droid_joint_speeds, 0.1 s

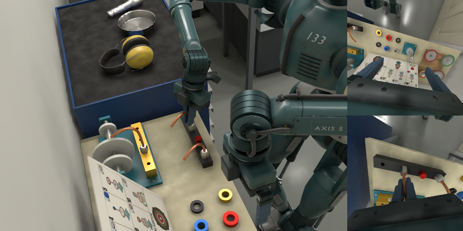R joints 89 41 -105 121 -111 70 -121, 405 -114 76, 22 10 -97, -44 90 -1, 7. L joints -29 130 38 93 124 -91 26, 442 344 339, 0 0 -100, 0 100 0, 110. Torso joints 442. Base. Camera 653 725 997, -16 -68 -71, -94 33 -10

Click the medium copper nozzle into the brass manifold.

[0.15, 0.03, 0.11, 0.04, 0.22, 0.11, -0.06, 1.00, 0.01, -0.01, 0.00, 0.01, 0.00, 0.00, 0.00, 0.00, 0.000, 0.000, 0.000, 0.00]
